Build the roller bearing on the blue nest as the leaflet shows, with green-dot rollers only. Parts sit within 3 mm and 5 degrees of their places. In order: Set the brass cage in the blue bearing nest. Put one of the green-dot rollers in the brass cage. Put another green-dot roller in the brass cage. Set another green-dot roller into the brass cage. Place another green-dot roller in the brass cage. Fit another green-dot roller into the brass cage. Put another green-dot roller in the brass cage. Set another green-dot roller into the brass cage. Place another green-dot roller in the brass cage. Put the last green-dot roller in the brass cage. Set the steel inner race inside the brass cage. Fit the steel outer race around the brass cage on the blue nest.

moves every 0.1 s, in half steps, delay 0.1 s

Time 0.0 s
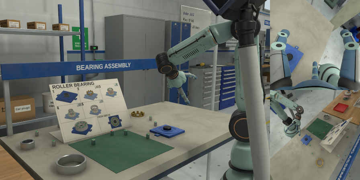C509 R562551567549556566581500441142t500418647i571541647m429541647e603481492

hold
R500496500
R500484500e500484500
R500468500e500468500
R498456500e502460500
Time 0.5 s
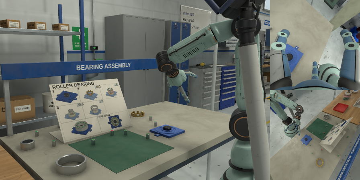C509 R562547567549556567581500441142t500418647i571541647m429541647e604477492

R498448500e504460498
R500452500e504460498
R500456500e502460500
R500460502e500460500
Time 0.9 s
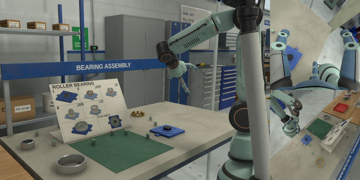C509 R562536567549556566581500441142t500418647i571541647m429541647e604469492

R498462502e500458500
R498462500e498458500
R500462500e500458500
R500462500e500458500
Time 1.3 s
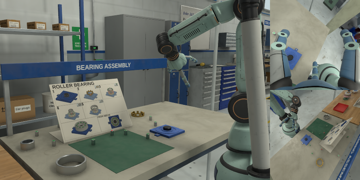C509 R561528567549556567581500441142t500418647i571541647m429541647e604462492

R500470500e496456502
R502486498e492462503
hold
R500504500
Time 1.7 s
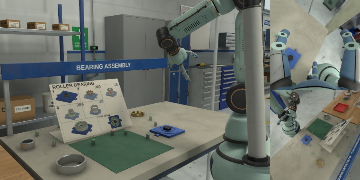C509 R561523567549556567581500441142t500418647i571541647m429541647e603453492

hold
hold
hold
R496498502502506504500t500512500i490494500m510494500
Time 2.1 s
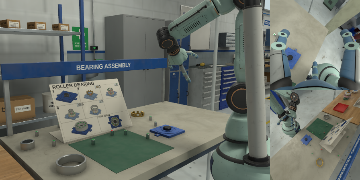C509 R562524567549556566581500441142t500418647i571541647m429541647e603452493

R496498502505512507500
R495500505508518513500t500511500i491495500m509495500
R493502507508522517500t500507499i491495499m509495499
R491502507510526519500t500506500i491495500m509495500
